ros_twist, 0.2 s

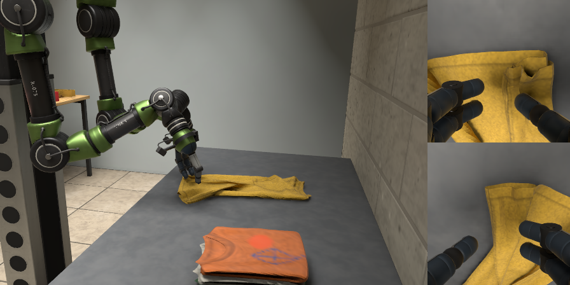R 497 -120 887, 19 18 -96, -63 78 2, 39, tips 0 -29 146, 12 28 147, -12 27 147. L 460 30 850, 16 -33 -93, 18 93 -31, 29, tips 0 24 145, 12 -22 146, -12 -22 147. Base. Camera 677 -1136 1268, -11 96 -26, 99 12 1

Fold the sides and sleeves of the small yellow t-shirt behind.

right_twist: {linear: {x: 0.000, y: 0.000, z: 0.000}, angular: {x: 0.00, y: 0.00, z: 0.00}}
right_gripper: {position: 0.039}
right_thumb: {thumb_x: 0.000, thumb_y: 0.000, thumb_z: 0.000}
right_index: {index_x: 0.000, index_y: 0.000, index_z: 0.000}
right_middle: {middle_x: 0.000, middle_y: 0.000, middle_z: 0.000}
left_twist: {linear: {x: 0.001, y: 0.002, z: 0.001}, angular: {x: 0.00, y: 0.00, z: 0.00}}
left_gripper: {position: 0.029}
left_thumb: {thumb_x: 0.000, thumb_y: 0.000, thumb_z: 0.000}
left_index: {index_x: 0.000, index_y: 0.000, index_z: 0.000}
left_middle: {middle_x: 0.000, middle_y: 0.000, middle_z: 0.000}
cmd_vel: {linear: {x: 0.000, y: 0.000}, angular: {z: 0.00}}
